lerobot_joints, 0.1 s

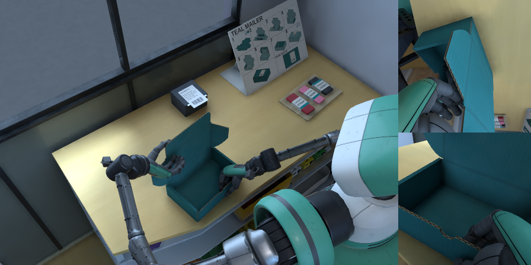R joints 60 20 -94 96 35 -39 72, 381 150 27, -24 38 -89, 87 48 -3, 0, tips 15 41 123, 21 53 124, 4 52 124, -12 50 119, -27 51 108. L joints 16 67 -8 94 118 -79 141, 484 303 244, 53 -84 -8, 40 17 90, 48, tips 15 -16 124, 21 -78 126, 4 -79 125, -13 -79 122, -28 -80 110. Torso joints 300. Base. Camera -179 516 1205, 56 -26 -78, -43 -90 0
{"right_j1.pos": 59.9, "right_j2.pos": 20.5, "right_j3.pos": -94.1, "right_j4.pos": 95.7, "right_j5.pos": 35.0, "right_j6.pos": -38.9, "right_j7.pos": 72.3, "right_grip.pos": 0, "right_thumb_x.pos": 15.2, "right_thumb_y.pos": 40.6, "right_thumb_z.pos": 123.4, "right_index_x.pos": 20.9, "right_index_y.pos": 53.4, "right_index_z.pos": 124.1, "right_middle_x.pos": 3.7, "right_middle_y.pos": 52.3, "right_middle_z.pos": 124.4, "right_ring_x.pos": -11.7, "right_ring_y.pos": 49.7, "right_ring_z.pos": 118.7, "right_little_x.pos": -27.4, "right_little_y.pos": 50.9, "right_little_z.pos": 108.5, "left_j1.pos": 16.4, "left_j2.pos": 67.1, "left_j3.pos": -7.7, "left_j4.pos": 94.1, "left_j5.pos": 117.7, "left_j6.pos": -78.6, "left_j7.pos": 140.5, "left_grip.pos": 50, "left_thumb_x.pos": 14.9, "left_thumb_y.pos": -15.5, "left_thumb_z.pos": 124.1, "left_index_x.pos": 21.1, "left_index_y.pos": -78.3, "left_index_z.pos": 125.6, "left_middle_x.pos": 3.6, "left_middle_y.pos": -78.6, "left_middle_z.pos": 125.4, "left_ring_x.pos": -12.7, "left_ring_y.pos": -79.2, "left_ring_z.pos": 122.0, "left_little_x.pos": -27.9, "left_little_y.pos": -80.5, "left_little_z.pos": 109.6, "t1.pos": 299.6, "forward.pos": 0.0, "left.pos": 0.0, "turn_left.pos": 0.0}

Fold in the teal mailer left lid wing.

{"right_j1.pos": 59.6, "right_j2.pos": 20.3, "right_j3.pos": -94.3, "right_j4.pos": 95.2, "right_j5.pos": 34.9, "right_j6.pos": -38.8, "right_j7.pos": 72.3, "right_grip.pos": 0, "right_thumb_x.pos": 14.1, "right_thumb_y.pos": 63.0, "right_thumb_z.pos": 113.2, "right_index_x.pos": 19.5, "right_index_y.pos": 35.1, "right_index_z.pos": 114.7, "right_middle_x.pos": 4.4, "right_middle_y.pos": 47.6, "right_middle_z.pos": 122.2, "right_ring_x.pos": -11.1, "right_ring_y.pos": 44.8, "right_ring_z.pos": 116.0, "right_little_x.pos": -27.4, "right_little_y.pos": 50.9, "right_little_z.pos": 108.4, "left_j1.pos": 6.5, "left_j2.pos": 69.0, "left_j3.pos": -0.7, "left_j4.pos": 99.2, "left_j5.pos": 116.1, "left_j6.pos": -70.7, "left_j7.pos": 133.9, "left_grip.pos": 50, "left_thumb_x.pos": 15.1, "left_thumb_y.pos": -16.2, "left_thumb_z.pos": 124.1, "left_index_x.pos": 21.0, "left_index_y.pos": -78.4, "left_index_z.pos": 125.6, "left_middle_x.pos": 3.7, "left_middle_y.pos": -78.7, "left_middle_z.pos": 125.4, "left_ring_x.pos": -12.7, "left_ring_y.pos": -79.4, "left_ring_z.pos": 122.0, "left_little_x.pos": -27.0, "left_little_y.pos": -80.7, "left_little_z.pos": 109.6, "t1.pos": 299.4, "forward.pos": 0.0, "left.pos": -0.1, "turn_left.pos": 0.0}
